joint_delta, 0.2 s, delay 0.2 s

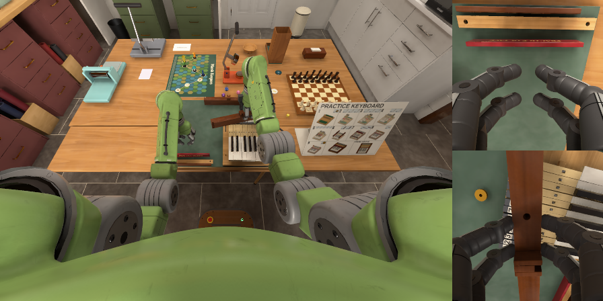R joints -10 27 39 43 126 139 -58, 621 -105 957, 0 0 -100, -97 -24 0, 24, tips 18 -20 146, 18 20 146, -18 20 146, -18 -20 146. L joints 0 -23 80 52 54 -140 -37, 480 198 928, 1 1 -100, 1 100 1, 14, tips 19 15 147, 18 -15 147, -18 -15 146, -18 15 146. Torso joints 745. Base. Head 0 63. Camera 98 0 1571, 45 0 -89, 0 -100 0

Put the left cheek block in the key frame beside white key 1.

R451460568468512490235485t500521491i500467483m500467483r500532484 L500500500500500500500499t500500500i500500500m500500500r500500500 B500500500 E500499
